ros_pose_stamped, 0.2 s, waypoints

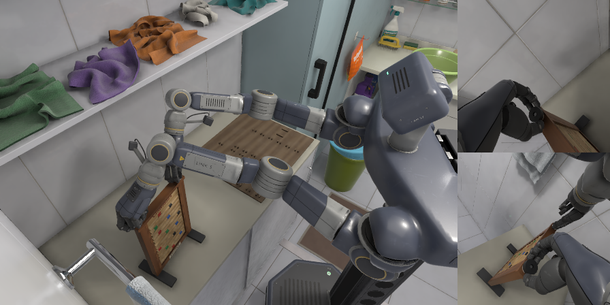R 623 -25 1137, 0 0 -100, 12 99 0, 24, tips 15 26 125, 24 65 126, 7 65 126, -10 40 66, -21 39 60. L 690 153 1137, 0 0 -100, -60 -80 0, 24, tips 15 -28 125, 24 -66 125, 7 -68 125, -10 -40 66, -22 -39 60. Base. Camera 377 571 1852, 9 -70 -70, -99 -14 0
right_pose: {position: {x: 0.6231, y: -0.0251, z: 1.1374}, orientation: {x: -0.059, y: -0.998, z: 0.001, w: 0.000}}
right_gripper: {position: 0.0237}
right_thumb: {thumb_x: 0.0148, thumb_y: 0.0264, thumb_z: 0.1247}
right_index: {index_x: 0.0242, index_y: 0.0654, index_z: 0.1261}
right_middle: {middle_x: 0.0067, middle_y: 0.0647, middle_z: 0.1265}
right_ring: {ring_x: -0.0095, ring_y: 0.0399, ring_z: 0.0657}
right_little: {little_x: -0.0214, little_y: 0.0387, little_z: 0.0596}
left_pose: {position: {x: 0.6905, y: 0.1532, z: 1.1372}, orientation: {x: 0.949, y: -0.315, z: 0.000, w: 0.001}}
left_gripper: {position: 0.0241}
left_thumb: {thumb_x: 0.0153, thumb_y: -0.0277, thumb_z: 0.1246}
left_index: {index_x: 0.0240, index_y: -0.0658, index_z: 0.1252}
left_middle: {middle_x: 0.0066, middle_y: -0.0679, middle_z: 0.1253}
left_ring: {ring_x: -0.0100, ring_y: -0.0400, ring_z: 0.0665}
left_little: {little_x: -0.0216, little_y: -0.0393, little_z: 0.0597}
base: {forward: 0.0000, left: 0.0000, turn_left: 0.000}

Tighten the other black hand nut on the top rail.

right_pose: {position: {x: 0.6227, y: -0.0260, z: 1.1368}, orientation: {x: -0.068, y: -0.998, z: 0.001, w: 0.001}}
right_gripper: {position: 0.0078}
right_thumb: {thumb_x: 0.0158, thumb_y: 0.0394, thumb_z: 0.1217}
right_index: {index_x: 0.0232, index_y: 0.0604, index_z: 0.1241}
right_middle: {middle_x: 0.0057, middle_y: 0.0577, middle_z: 0.1235}
right_ring: {ring_x: -0.0095, ring_y: 0.0409, ring_z: 0.0647}
right_little: {little_x: -0.0214, little_y: 0.0397, little_z: 0.0586}
left_pose: {position: {x: 0.6912, y: 0.1529, z: 1.1375}, orientation: {x: 0.945, y: -0.327, z: -0.001, w: 0.001}}
left_gripper: {position: 0.0088}
left_thumb: {thumb_x: 0.0153, thumb_y: -0.0337, thumb_z: 0.1226}
left_index: {index_x: 0.0230, index_y: -0.0638, index_z: 0.1242}
left_middle: {middle_x: 0.0066, middle_y: -0.0639, middle_z: 0.1243}
left_ring: {ring_x: -0.0100, ring_y: -0.0400, ring_z: 0.0655}
left_little: {little_x: -0.0208, little_y: -0.0394, little_z: 0.0592}
